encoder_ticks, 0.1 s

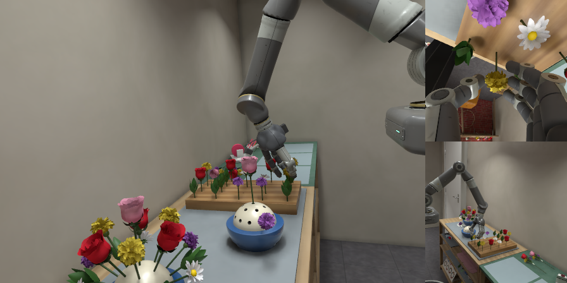R joints -1 42 -18 113 -24 52 41, 443 -191 139, -35 -25 -90, 50 -86 4, 40, tips 0 -32 176, 30 25 178, 0 31 179, -30 26 178. Torso joints 865. Base. Camera 321 837 426, 35 -92 -16, -94 -34 -9
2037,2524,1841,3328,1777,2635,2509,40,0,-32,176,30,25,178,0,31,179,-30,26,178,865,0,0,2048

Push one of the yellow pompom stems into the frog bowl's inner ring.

2037,2525,1841,3328,1777,2635,2509,24,0,-25,174,30,23,177,0,24,177,-30,25,177,865,0,0,2048
